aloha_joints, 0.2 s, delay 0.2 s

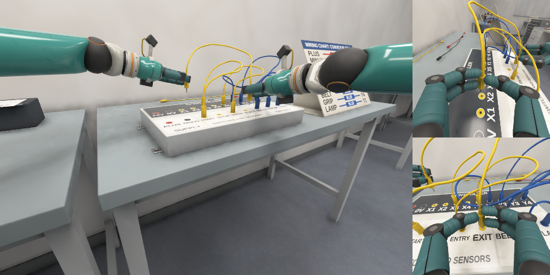R joints 69 56 -52 93 17 -22 147, 715 -127 909, 84 47 -27, 49 -87 -2, 5, tips 0 -13 130, 12 8 130, -12 12 131. L joints 81 44 -48 61 128 -31 27, 749 60 939, 53 -81 -26, -83 -55 1, 6, tips 0 13 130, 12 -8 131, -12 -11 132. Torso joints 417. Base. Head 0 23. Camera 194 0 984, 92 0 -39, 0 -100 0
[1.406, 0.772, -0.844, 1.067, 2.234, -0.546, 0.465, 0.04, 0.000, 0.013, 0.130, 0.012, -0.008, 0.131, -0.012, -0.011, 0.132, 1.204, 0.979, -0.901, 1.622, 0.292, -0.382, 2.559, 0.04, 0.000, -0.013, 0.130, 0.012, 0.008, 0.130, -0.012, 0.012, 0.131, 0.417, 0.000, 0.000, 0.000, 0.001, 0.401]

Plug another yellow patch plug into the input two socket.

[1.377, 0.656, -0.763, 0.914, 2.257, -0.617, 0.297, 0.00, 0.000, -0.006, 0.116, 0.012, 0.005, 0.121, -0.012, 0.007, 0.120, 1.254, 0.953, -0.926, 1.570, 0.324, -0.377, 2.540, 0.00, 0.000, 0.007, 0.116, 0.012, -0.006, 0.120, -0.012, -0.006, 0.120, 0.417, 0.000, 0.000, 0.000, 0.001, 0.401]
